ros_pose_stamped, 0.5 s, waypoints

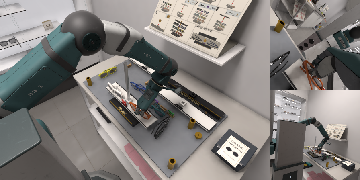R -15 -455 124, 21 5 -98, -11 99 2, 3, tips 16 36 125, 21 54 125, 5 54 125. Base. Camera -332 -161 712, 55 -44 -71, -65 -76 -3
pose: {position: {x: -0.0148, y: -0.4549, z: 0.1243}, orientation: {x: -0.055, y: 0.993, z: 0.018, w: 0.107}}
gripper: {position: 0.0029}
thumb: {thumb_x: 0.0156, thumb_y: 0.0360, thumb_z: 0.1246}
index: {index_x: 0.0213, index_y: 0.0540, index_z: 0.1254}
middle: {middle_x: 0.0045, middle_y: 0.0537, middle_z: 0.1252}
base: {forward: 0.0000, left: 0.0000, turn_left: 0.000}

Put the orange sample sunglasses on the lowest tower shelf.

pose: {position: {x: -0.0153, y: -0.4543, z: 0.1074}, orientation: {x: -0.054, y: 0.993, z: 0.016, w: 0.108}}
gripper: {position: 0.0000}
thumb: {thumb_x: 0.0170, thumb_y: 0.0437, thumb_z: 0.1225}
index: {index_x: 0.0207, index_y: 0.0486, index_z: 0.1234}
middle: {middle_x: 0.0038, middle_y: 0.0517, middle_z: 0.1238}
base: {forward: 0.0008, left: 0.0000, turn_left: 0.000}
